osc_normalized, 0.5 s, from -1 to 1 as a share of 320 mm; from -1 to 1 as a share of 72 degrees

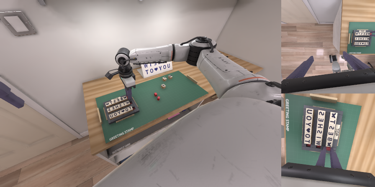R 497 -211 41, 0 0 -100, 99 -15 0, 17. L 440 199 297, 0 0 -100, 0 -100 0, 128. Base. Camera 135 -46 492, 55 -39 -74, -58 -82 0

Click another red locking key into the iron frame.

[-0.001, -0.001, 0.059, 0.002, 0.003, 0.000, 0.50, 0.000, 0.000, 0.000, 0.000, 0.000, 0.000, -1.00, 0.000, 0.000, 0.000]
